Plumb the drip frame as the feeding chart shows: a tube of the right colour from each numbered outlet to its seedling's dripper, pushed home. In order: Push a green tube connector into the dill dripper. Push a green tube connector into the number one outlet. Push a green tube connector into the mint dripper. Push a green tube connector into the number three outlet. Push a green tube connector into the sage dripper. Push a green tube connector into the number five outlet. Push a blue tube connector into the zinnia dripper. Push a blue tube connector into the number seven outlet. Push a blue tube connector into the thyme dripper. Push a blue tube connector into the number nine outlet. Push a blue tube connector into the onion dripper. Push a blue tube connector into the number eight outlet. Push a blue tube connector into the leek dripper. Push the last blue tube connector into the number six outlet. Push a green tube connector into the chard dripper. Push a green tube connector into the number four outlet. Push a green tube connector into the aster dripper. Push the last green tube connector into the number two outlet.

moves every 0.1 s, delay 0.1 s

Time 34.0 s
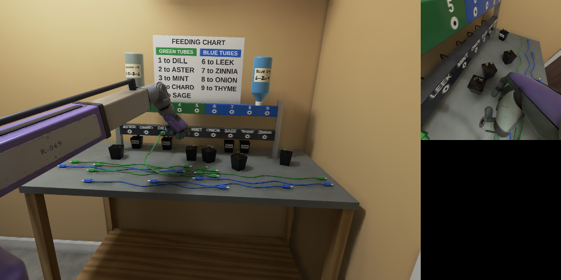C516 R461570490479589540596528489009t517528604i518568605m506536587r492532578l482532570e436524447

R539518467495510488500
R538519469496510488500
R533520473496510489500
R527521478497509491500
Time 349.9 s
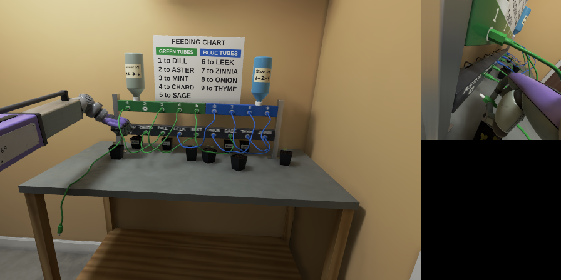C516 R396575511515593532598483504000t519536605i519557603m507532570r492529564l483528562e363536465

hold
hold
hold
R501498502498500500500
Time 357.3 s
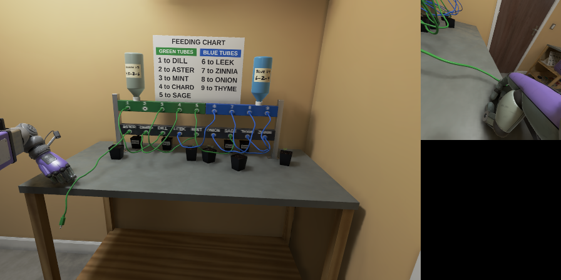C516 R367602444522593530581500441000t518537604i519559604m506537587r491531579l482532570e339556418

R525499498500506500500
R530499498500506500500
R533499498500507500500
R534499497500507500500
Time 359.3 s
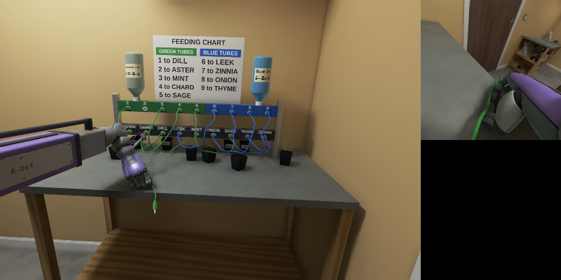C516 R442602439533593518548500412000t518537604i519559604m506537587r491531579l482532570e402556429

R514499496500501500500
R507499498
R503499499
hold
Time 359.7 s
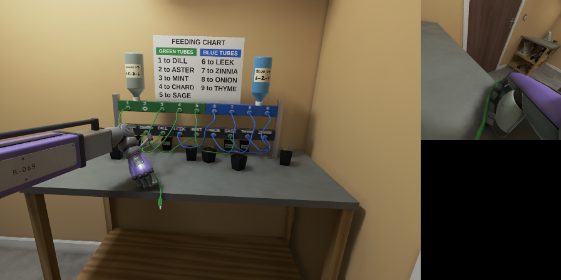C516 R447602439533593517547500412000t518537604i519559604m506537587r491531579l482532570e408556429

Ri499500501
hold
hold
hold
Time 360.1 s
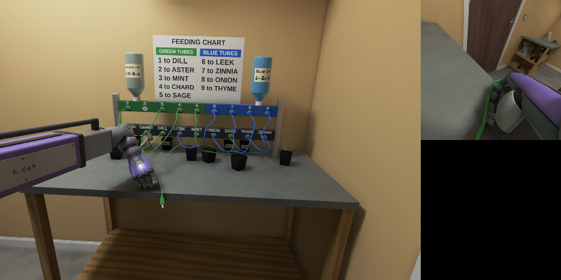C516 R447602439533593517547500412000t518537604i519559605m506537587r491531579l482532570e408556429

Ri500500499
hold
hold
hold
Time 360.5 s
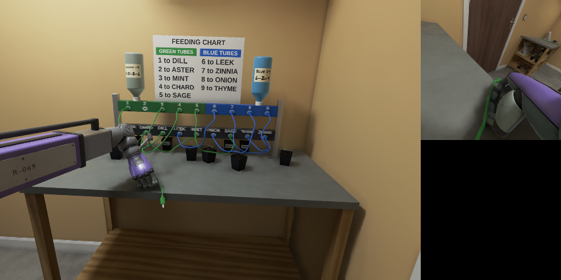C516 R447602439533593517547500412000t518537604i519559604m506537587r491531579l482532570e408556429

hold
R506500499500498500500
R512500499500495500500
R517500499501492500500
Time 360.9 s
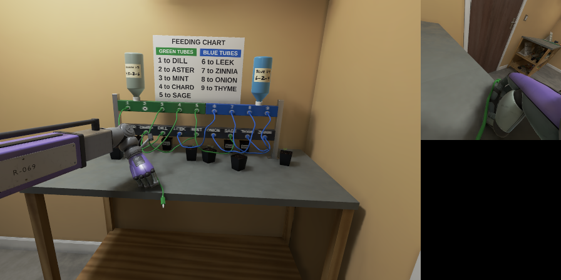C516 R449602439532593518548500413000t518537604i519558604m506537587r491531579l482532570e408556429

R520499500501490500500
R522499500500489499500
R521499501500488499500
R520499502501487500500i500501501
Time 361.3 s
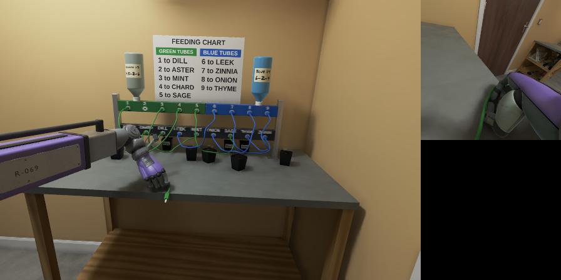C516 R457602440530593522561500421000t518537604i519558603m506537587r491531579l482532570e413556425

R519499503501486500500
R519499504500485499500
R520500505500483499500
R520500507501482500500
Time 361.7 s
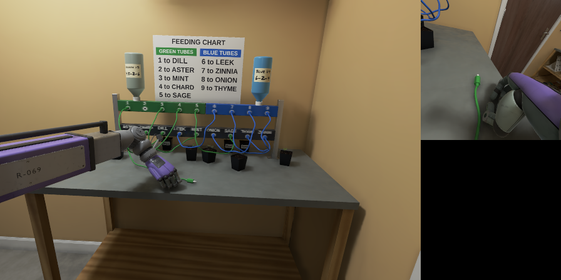C516 R466602442523593529578500438000t518537604i519559604m506537587r491531579l482532570e420556420

R518499508501482500500
R515499508501483500500
R512499507500486500500
R510499507500488500500
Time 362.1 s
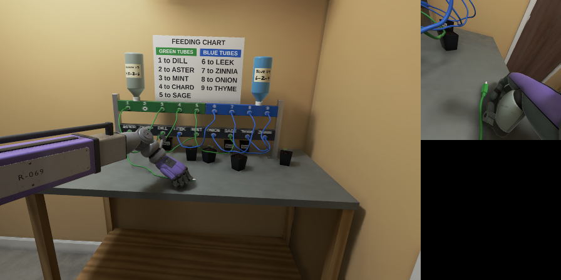C516 R472602446516593534590500457000t518537604i519559604m506537587r491531579l482532570e425556416

R508499506501489499500
R506500505501491500500
R504500503501494500500
R502499501501497500500
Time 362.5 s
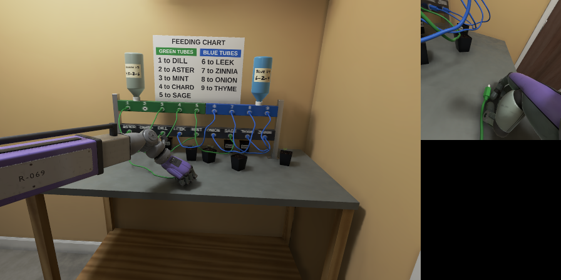C516 R475603449511593536595500470000t518537604i519559604m506537587r491531579l482532570e429556414

R501499500
hold
hold
hold
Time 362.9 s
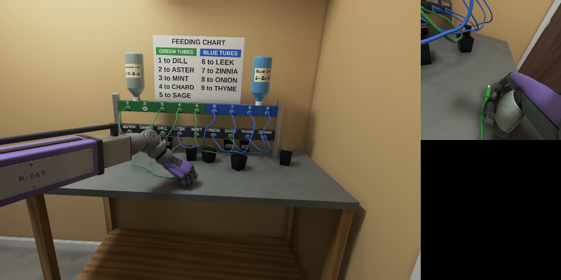C516 R475602449510592537596501472000t518537604i519559604m506537587r491531579l482532570e430556414

hold
R499500499
hold
hold
R500500500
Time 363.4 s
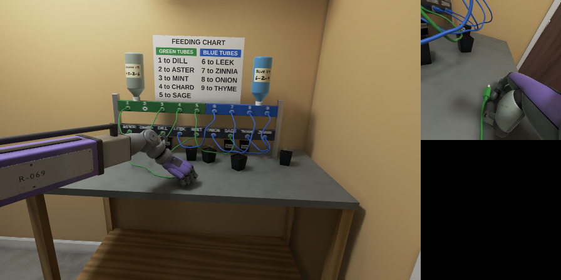C516 R475603449510592537596501472000t518538604i519559604m506537587r491531579l482532570e430556414

Ri500500499
hold
Rt500499501
hold
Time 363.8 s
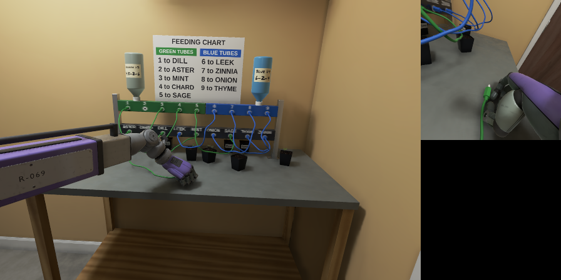C516 R475603449510592537596501472000t518538603i519559603m506537587r491531579l482532570e430556414

hold
hold
R500498499500503500500t499494502i499504501
R499497500501507500500t499490501i499507502
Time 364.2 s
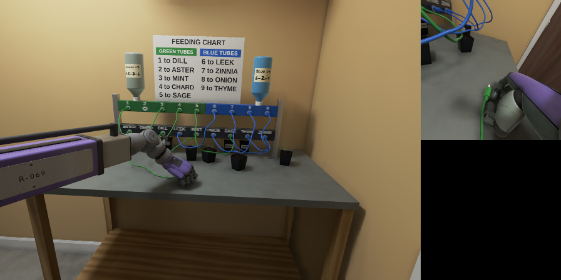C516 R475603449510592537596501471000t518537604i519559603m506537587r491531579l482532570e430556414

R498495500502511501500t500489500i499508501
R498494500502514501500t500494499i499505501
R498493501501517501500t500499499
R498492501501518501500t500501500
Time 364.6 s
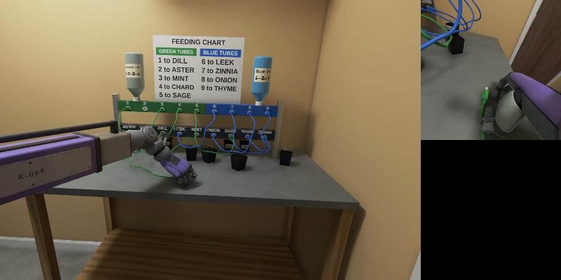C516 R474600450517592536588503452010t517527604i518567605m506537587r491531579l482532570e428554420

R498492501502519501500
R498492501502519501500
R498492501502519501500
R499492500502518501500
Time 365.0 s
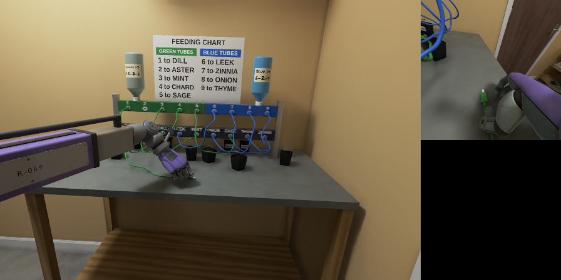C516 R474597450524591533573505432009t517528604i518567605m506537587r491531579l482532570e428552426

R499492501502518501500
R498492501502519501500
R498492501502519501500
R498492501502519500500
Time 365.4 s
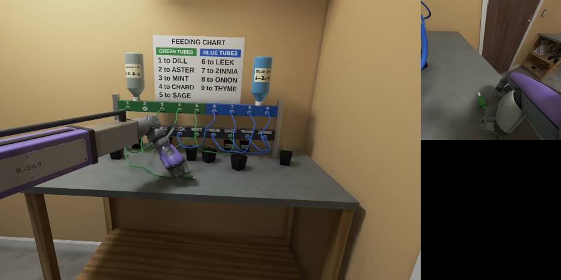C516 R473594450532590529552509415009t517528604i518567605m506537587r491531579l482532570e429548434

R499492501502518500500
R499492500502518500500
R499492500502519500500
R498493501502519500500
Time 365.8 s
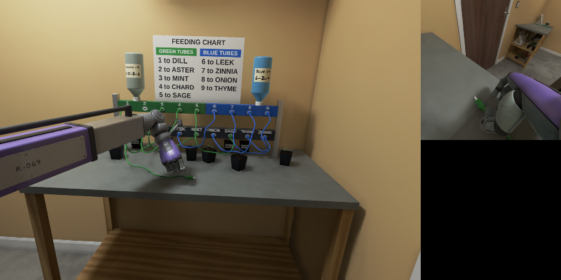C516 R473591451539589522527512404009t517528604i518567605m506537587r491531579l482532570e432545442

R499493501501517500500
R499494500501513500500
R499495500501510500500
R500496499501507500500
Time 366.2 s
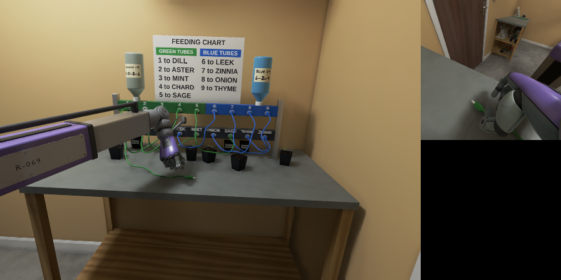C516 R472589451543589514504514401009t517528604i518567605m506537587r491531579l482532570e435543448

R500498499500504500500
R500499499
hold
hold
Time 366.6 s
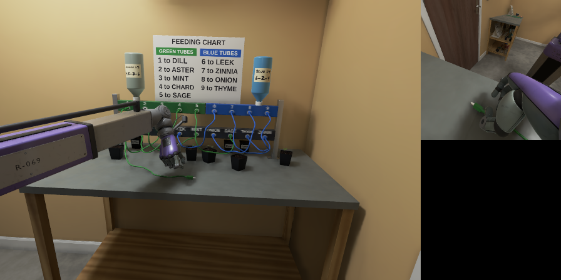C516 R472588451544589512499514401009t517528604i518567605m506537587r491531579l482532570e436542450

R502503499499497500500
R504509499498494500500
R510520500496491500500
R514528501495491500500
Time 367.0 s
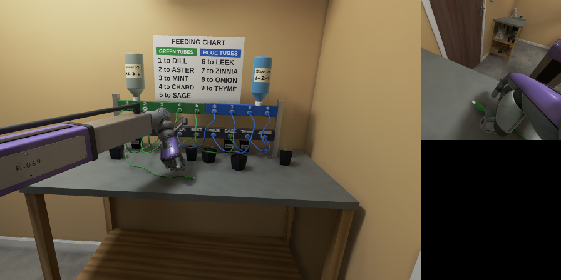C516 R473591451543589512505511401009t517528604i518567605m506537587r491531579l482532570e436544450

R512526501497494500500
R508518500
R504510500500499500500
R502506499
